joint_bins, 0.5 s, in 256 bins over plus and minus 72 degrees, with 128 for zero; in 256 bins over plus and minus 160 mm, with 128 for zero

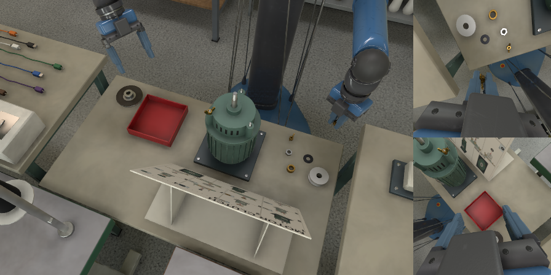R joints 45 -1 111 32 -109 -83, 394 -372 303, 33 38 -86, 75 -67 0, 80. L joints -3 -7 97 0 -90 -37, 394 199 167, 1 0 -100, -65 -76 -1, 12. Torso joints 844. Base. Camera 938 -45 914, -49 -13 -86, -20 98 -3

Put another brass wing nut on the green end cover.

128 128 128 128 128 128 218 107 140 140 128 104 149 0 128 128 128 128
